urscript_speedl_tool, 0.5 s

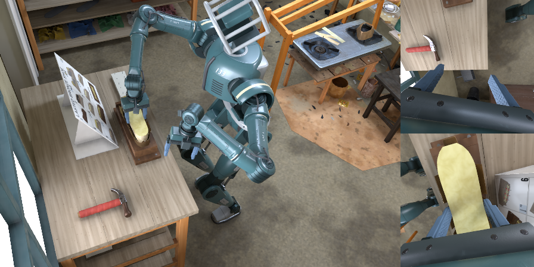R -193 1342 1192, -1 100 -1, -92 -1 -39, 66. L 4 1217 910, -19 98 -8, 98 19 5, 92. Base. Camera 1476, 5 77 64, 100 -7 0

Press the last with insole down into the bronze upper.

speedl(in_tool([-0.001, 0.000, 0.036, 0.00, 0.01, 0.00]), a=5) # right
rq_move(125) # right
speedl(in_tool([0.000, 0.000, 0.000, 0.00, 0.00, 0.00]), a=5) # left
rq_move(41) # left
set_base([0.000, 0.000, 0.000])
